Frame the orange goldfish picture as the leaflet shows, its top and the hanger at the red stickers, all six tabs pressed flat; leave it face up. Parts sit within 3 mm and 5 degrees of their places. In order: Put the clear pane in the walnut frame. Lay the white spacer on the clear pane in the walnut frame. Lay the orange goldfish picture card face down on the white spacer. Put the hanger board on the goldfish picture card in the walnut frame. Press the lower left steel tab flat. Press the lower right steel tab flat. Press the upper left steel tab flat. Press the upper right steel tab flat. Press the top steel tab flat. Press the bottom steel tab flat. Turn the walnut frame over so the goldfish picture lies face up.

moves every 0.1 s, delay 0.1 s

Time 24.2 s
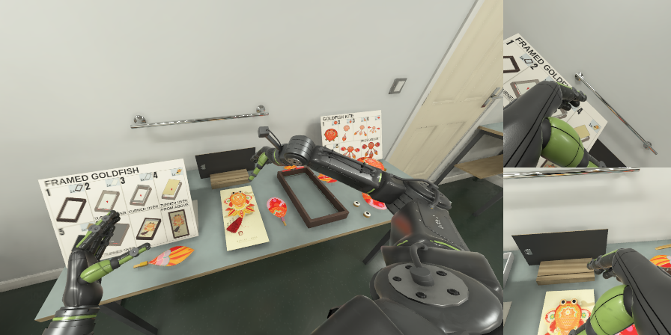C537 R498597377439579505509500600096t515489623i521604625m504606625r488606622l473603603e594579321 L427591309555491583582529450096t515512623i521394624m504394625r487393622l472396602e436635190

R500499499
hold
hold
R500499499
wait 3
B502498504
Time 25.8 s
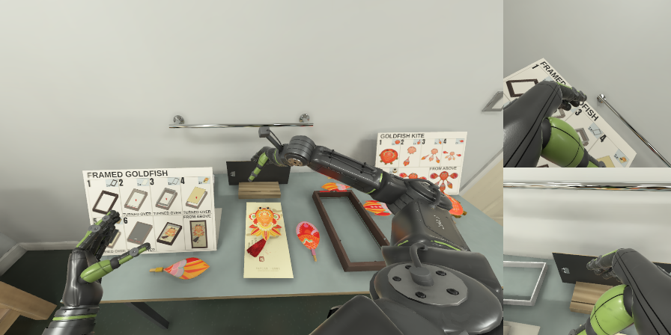C537 R498597377438579505509500600096t515489623i521604625m504606625r488606622l473603603e596579316 L427591309555491583582529450096t515512623i521394624m504394625r487393622l472396602e433635189

B535473560
B529478549
B521484536
B512491521
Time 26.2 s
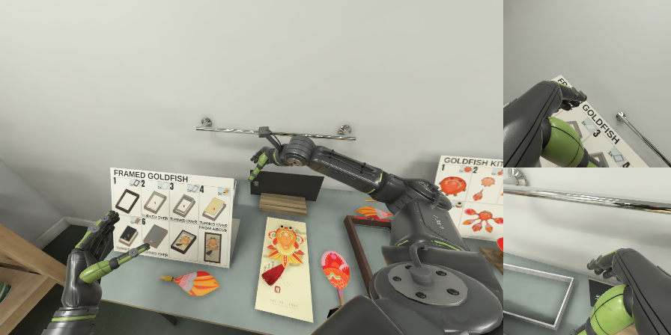C537 R498597376439579505509500600096t515489623i521604625m504606625r488606622l473603603e595579317 L426591308555491583582529450096t515512623i521394624m504394625r487393622l472396602e434635188

hold
hold
hold
hold
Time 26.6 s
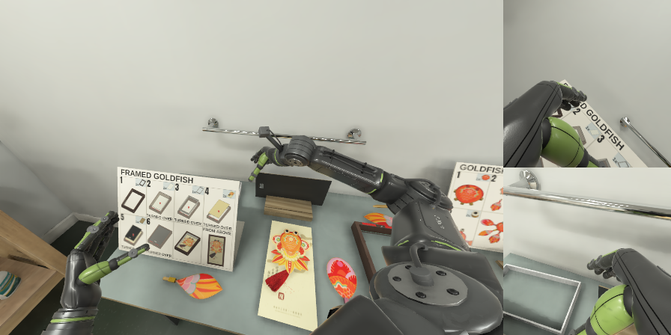C537 R498596377439579505509500600096t515489623i521604625m504606625r488606622l473603603e595579321 L427590308555490583582529450096t515512623i521394624m504394625r487393622l472396602e435635190

hold
hold
hold
hold
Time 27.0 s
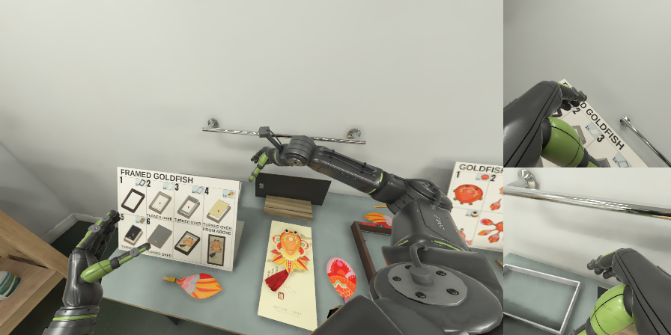C537 R498597377439579505509500600096t515489623i521604625m504606625r488606622l473603603e595579321 L427591309555491583582529450096t515512623i521394624m504394625r487393622l472396602e436635190

R492500502
R484503506
R471507512
R461509517
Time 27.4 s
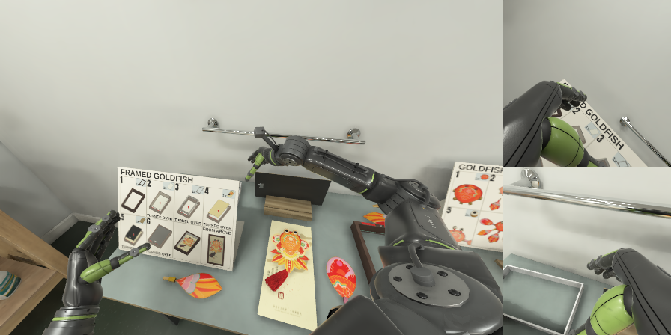C537 R494598379439579505509500600096t515489623i521604625m504606625r488606622l473603603e591581323 L427591309555491583582529450096t515512623i521394624m504394625r487393622l472396602e435635190

R455511520500499500500
R454512521
R460517520
R468523519501500500500
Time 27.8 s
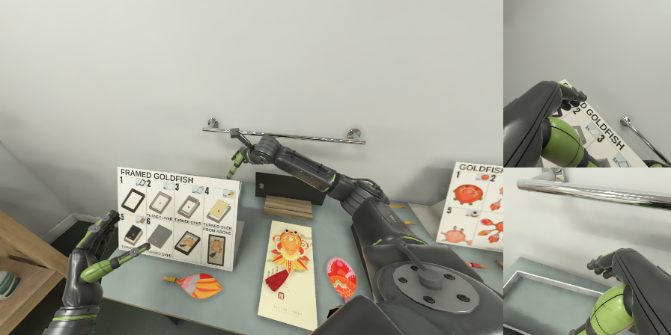C537 R475603388438579504507501600096t515489623i521604625m504606625r488606622l473603603e573589331 L427591309555491583582529450096t515512623i521394624m504394625r487393622l472396602e436635190

R480531517e478510502
R488536516
R494538512
R495538507
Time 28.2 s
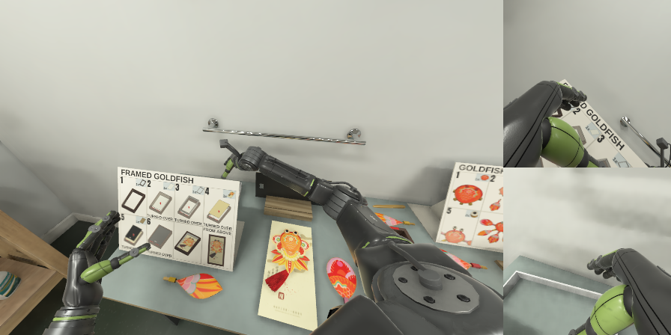C537 R468615395439579504507500600096t515489623i521604625m504606625r488606622l473603603e562594332 L427591309555490583582529450096t515512623i521394624m504394625r487393622l472396602e436635190

R497531498
R498525490
R499516488
R499510490
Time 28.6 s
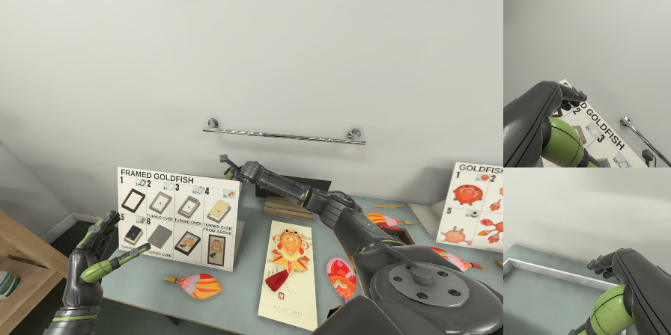C537 R466631394438579505507500600096t515489623i521604625m504606625r488606622l473603603e560600329 L427591309555491583582529450096t515512623i521394624m504394625r487393622l472396602e436635190

hold
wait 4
R501499499
hold
hold
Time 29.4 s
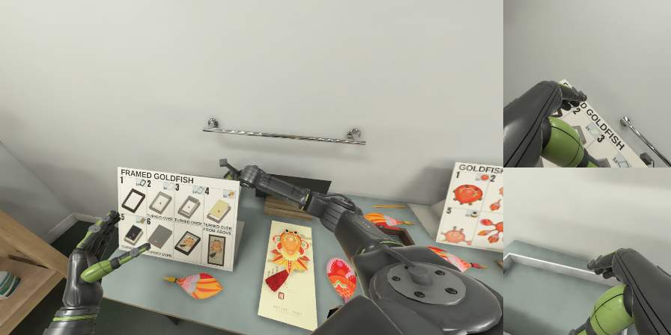C537 R466632392438579505508500600096t515489623i521604625m504606625r488606622l473603603e561602328 L427591309555491583582529450096t515512623i521394624m504394625r487393622l472396602e436635190

hold
R498501499
R496505500
R492510501
R489514502
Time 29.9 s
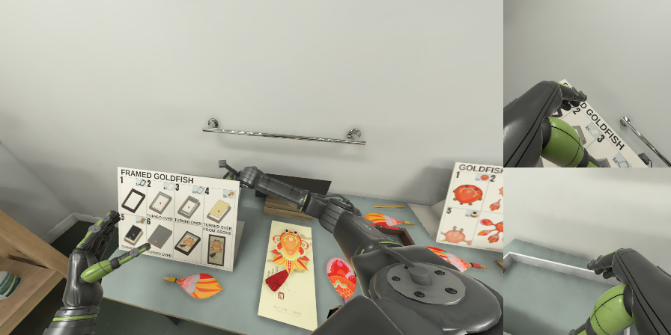C537 R464634393438579505508500600096t515489623i521604625m504606625r488606622l473603603e560602328 L427591309555491583582529450096t515512623i521394624m504394625r487393622l472396602e436635190

R487517502e487504501
R489517502e487504500
R491514501
R492512500
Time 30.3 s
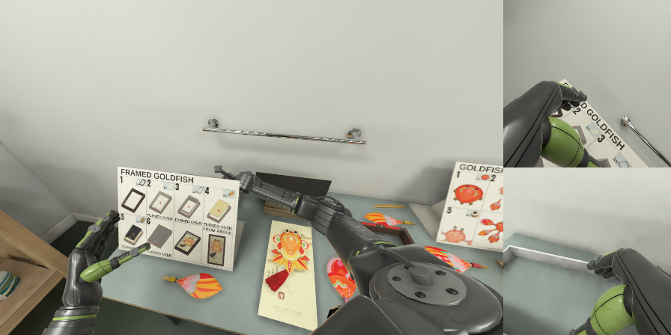C537 R459642394438579504507500600096t515489623i521604625m504606625r488606622l473603603e554604328 L427591309555490583582529450096t515512623i521394624m504394625r487393622l472396602e436635190

R494511500
R496509500
R497506500
R498504500
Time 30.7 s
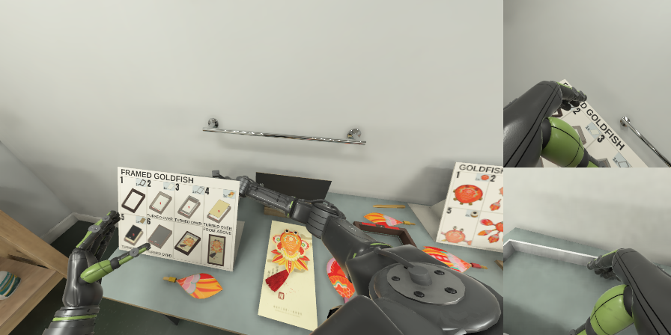C537 R457647394438579505507500600096t515489623i521604625m504606625r488606622l473603603e551606327 L427591309555490583582529450096t515512623i521394624m504394625r487393622l472396602e436635190

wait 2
Rr499500500
hold
Rt500496498i500507496m500506497r499505497l499506496
Rt500487494i500518489m500518489r499517490l498516487
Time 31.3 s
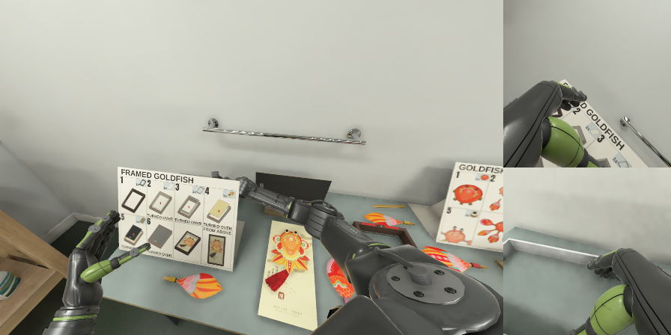C537 R456647395439579505508499600096t515489623i521604625m504606625r488606621l473603603e550607327 L427591309555490583582529450096t515512623i521394624m504394625r487393622l472396602e436635190

Rt504481489i500517490r499518488
R500498500500500500500t500483490i500513491m500514491r500511492l499512490
Rt500479488i500506495m499516492r500507495
Rt497474484m499516492r500509495
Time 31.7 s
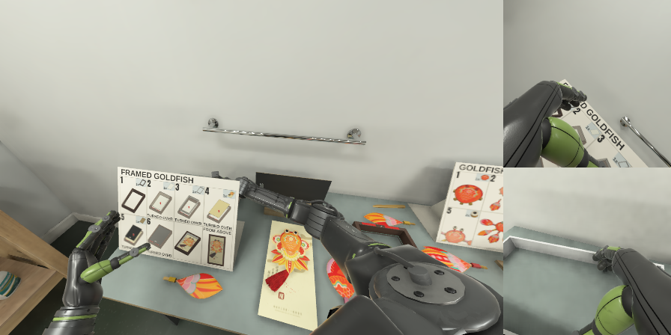C537 R457648394439579505508500600096t515489622i521620615m505612619r488619613l472616593e550607326 L427591309555491583582529450096t515512623i521394624m504394625r487393622l472396602e436635190

Rt500471481i500504496m499518491r500509495l499503497
Rt500467479i500505496m499520490r500509494
Rt504464475i500506496m498523489r499509494
Rt505469481i500505498m499519492r499507496
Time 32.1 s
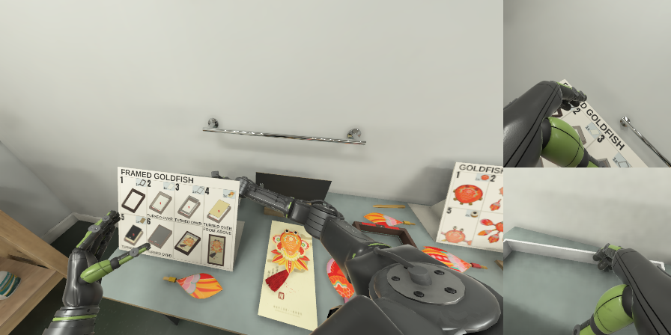C537 R456647394438579505508500600096t510490622i521619614m505613618r488621611l471619590e550607327 L427591309555490583582529450096t515512623i521394624m504394625r487393622l472396602e436635190

Rt505481491i500502500m499511496r500504498
Rt505483493m499510496r500503499
hold
Rt503482491
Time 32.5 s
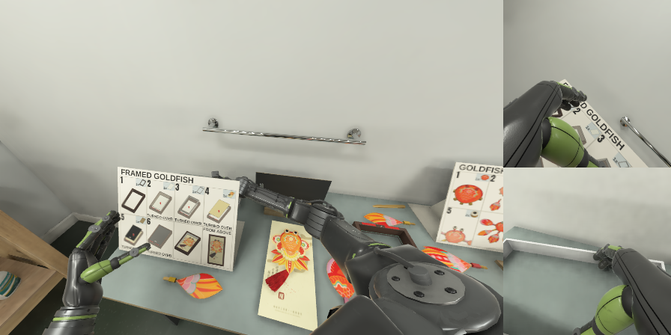C537 R457647395439579505508500600096t513490622i521621614m505614617r488622611l471620590e550607327 L427591309555491583582529450096t515512623i521394624m504394625r487393622l472396602e436635190

Ri500502499
Rt502482492
R501495499
R502490499t501481492
R505484498
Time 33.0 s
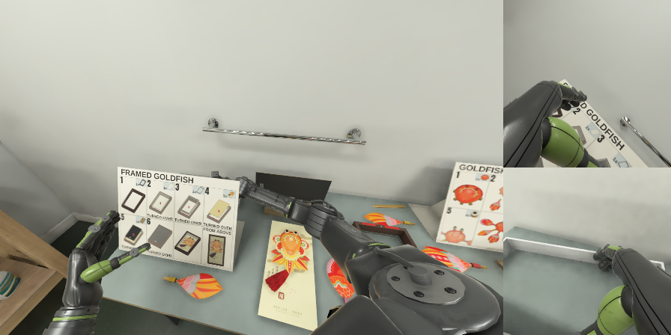C537 R457647394439579505508500600096t514489621i521621614m505614618r488622611l471620590e550607327 L427591309555490583582529450096t515512623i521394624m504394625r487393622l472396602e436635190

R507481498
R510479498
R511480497
R511483497t502481491
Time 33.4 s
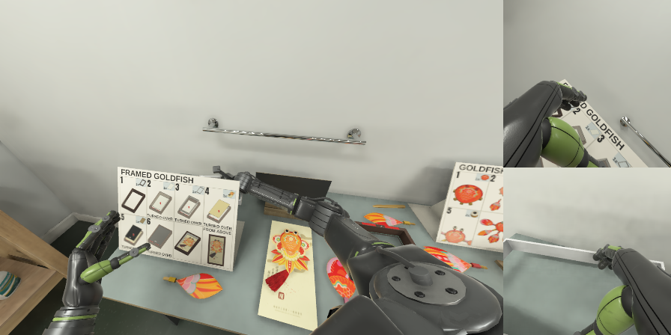C537 R459640394439579505508500600096t513489622i521620615m505613618r488622611l471620590e553605328 L427591309555490583582529450096t515512623i521394624m504394625r487393622l472396602e436635190

R508488497e510493503
R504494498i500503498
R501497499
hold
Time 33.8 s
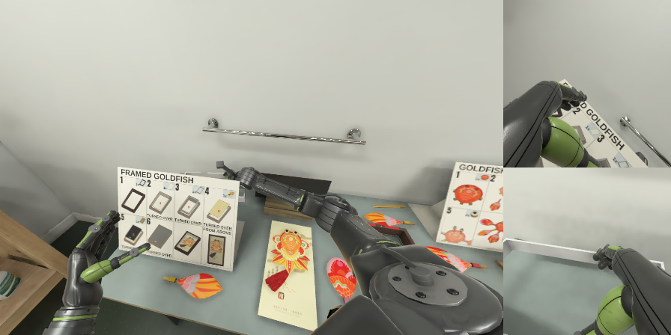C537 R463635393439579505508500600096t513489622i521620615m505613618r488622612l471620590e558602329 L427591309555491583582529450096t515512623i521394624m504394625r487393622l472396602e436635190

hold
R502490499500497500500
R504480499500495500500
R506469498500493500500
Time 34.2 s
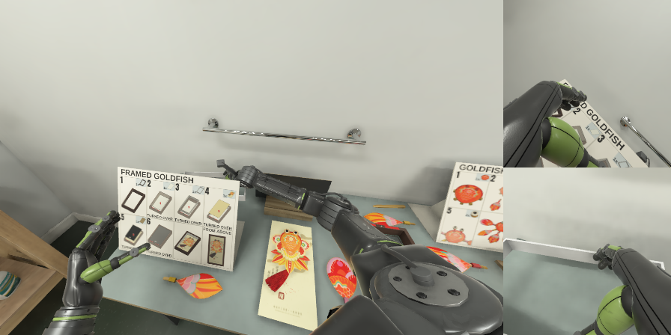C537 R463632393439579503505500600096t513489622i521620614m505613618r488622612l471620590e558601329 L427591309555491583582529450096t515512623i521394624m504394625r487393622l472396602e436635190

R506462496500492500500
R504457494500494500500
R502457490
R502458487500502500500e505484506
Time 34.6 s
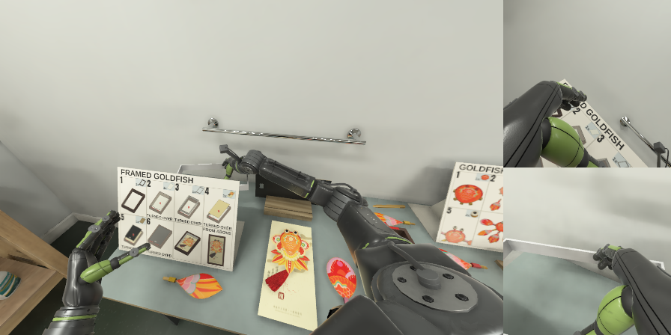C537 R465617391439579498496500600096t513489622i521620614m505613618r488622612l471620590e562595332 L427591309555490583582529450096t515512623i521394624m504394625r487393622l472396602e436635190

R505459485500507500500e505486505
R513464483500511500500e508490502
R523471483500513500500e514493499
R532480484500514500500e521493496
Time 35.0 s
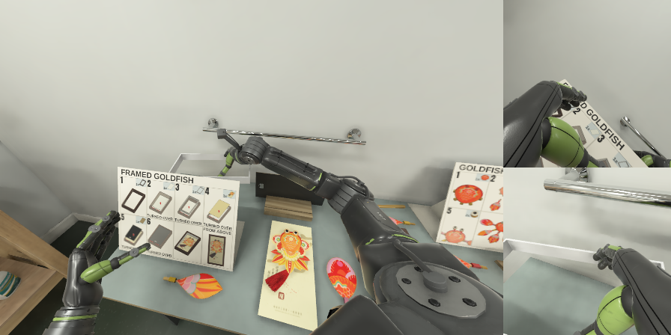C537 R470601385439579505508500600096t513489622i521620614m505613618r488622612l471620590e565589334 L427591309555490583582529450096t515512623i521394624m504394625r487393622l472396602e436635190

R537487486500514500500
R540492487500513500500
R539495488500511500500
R532497491500509500500
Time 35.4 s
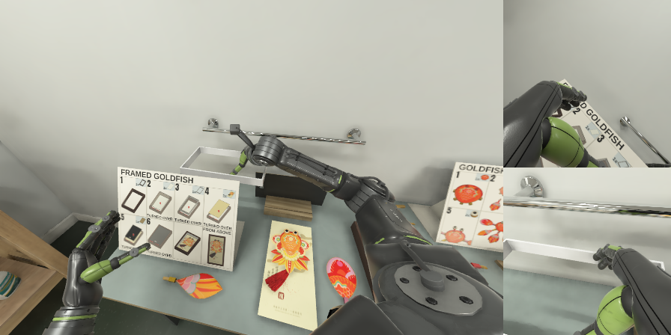C537 R485596380441579517527500596096t513489622i521620614m505613618r488622612l471620590e575587331 L427591309555490583582529450096t515512623i521394624m504394625r487393622l472396602e436635190

R523499494500506500500
R512499497500503500500
hold
hold
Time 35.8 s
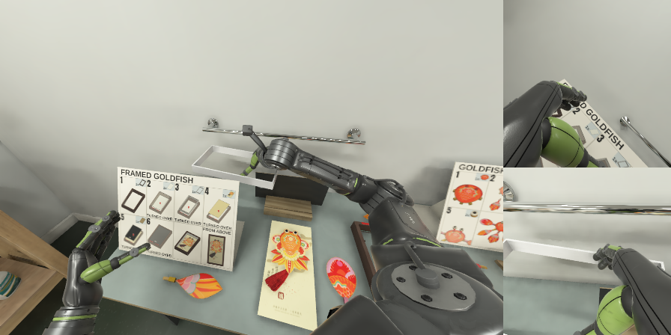C537 R494596379442579522535499594096t513489622i521620614m505613618r488622612l471620590e583585328 L427591309555491583582529450096t515512623i521394624m504394625r487393622l472396602e435635190

hold
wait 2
B499501497
B496503489
B491507477
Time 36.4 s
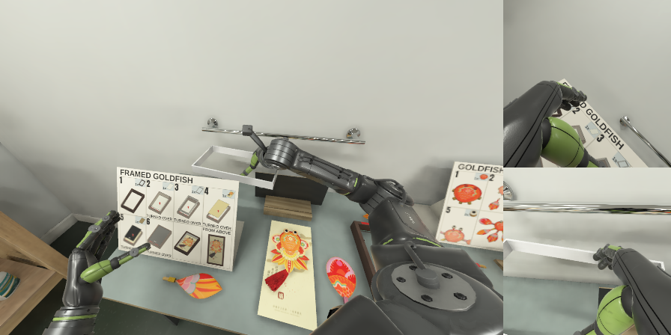C537 R493596378442579521534500594096t513489622i521620614m505613618r488622612l471620590e582585328 L427591309555491583582529450096t515512623i521394624m504394625r487393622l472396602e436635190

B485511465
B481514454
B478517444
B475520436
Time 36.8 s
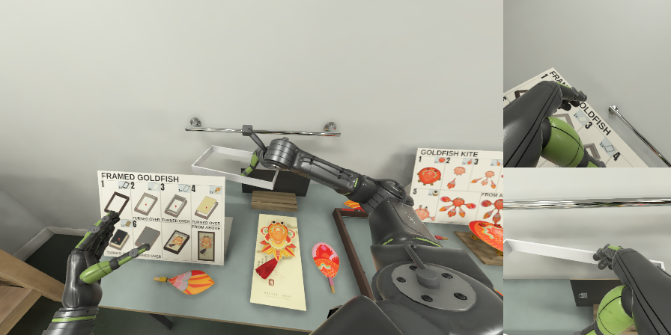C537 R493596378442579521534500594096t513489622i521620614m505613618r488622612l471620590e583585327 L427591308555491583582529450096t515512623i521394624m504394625r487393622l472396602e435635189

B472522430
B471524425
B470524422
B469525421
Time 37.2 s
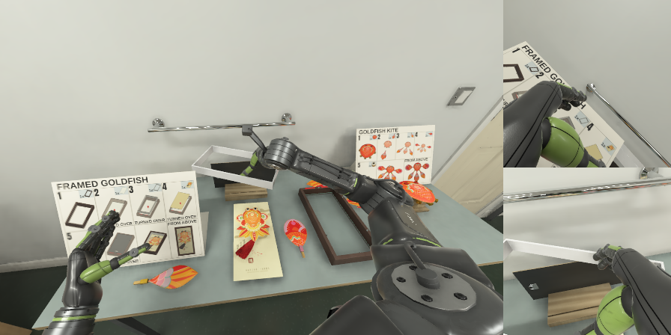C537 R493596378442579521534500594096t513489622i521620614m505613618r488622612l471620590e582585327 L427591308555491583582529450096t515512623i521394624m504394625r487393622l472396602e435635190

B470524423
B472523427
B473521432
B476519438
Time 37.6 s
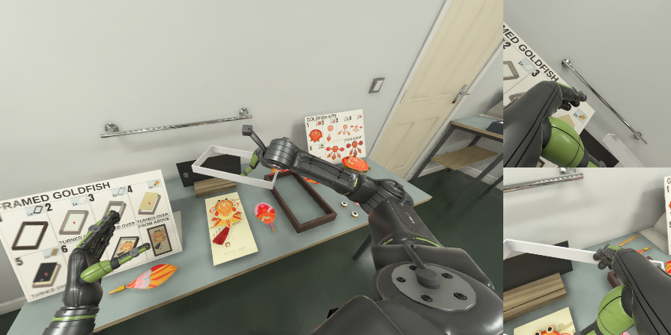C537 R493596379442579522534500594096t513489622i521620614m505613618r488622612l471620590e580585332 L427591309555490583582529450096t515512623i521394624m504394625r487393622l472396602e436635191

B480516447
B483513457
B487510469
B492506481
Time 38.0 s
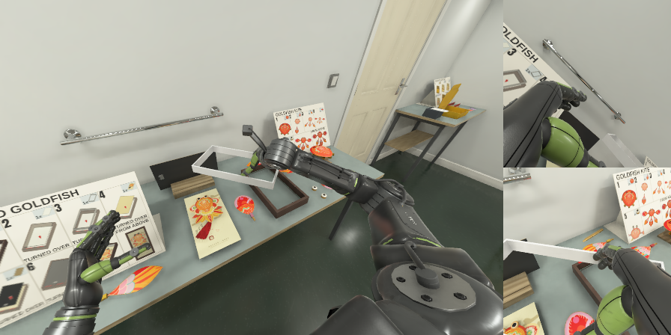C537 R494596379442579522534499594096t513489622i521620614m505613618r488622612l471620590e582585330 L427591309555490583582529450096t515512623i521394624m504394625r487393622l472396602e436635191

hold
hold
R500501502 B500500500
R503501503500502500500
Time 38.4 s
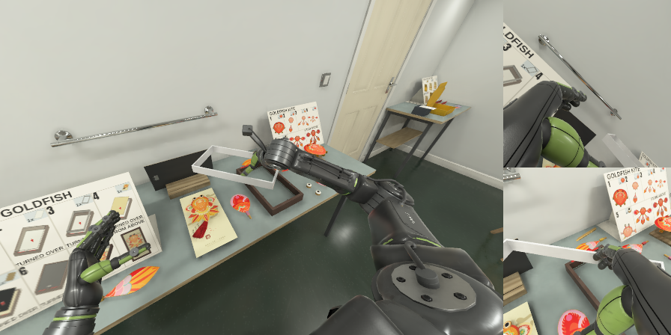C537 R494596379442579522534500594096t513489622i521620614m505613618r488622612l471620590e583585327 L427591309555490583582529450096t515512623i521394624m504394625r487393622l472396602e436635190

R507502504500506500500
R513506509499510500500
R517511514498513501500
R521517517498516501500
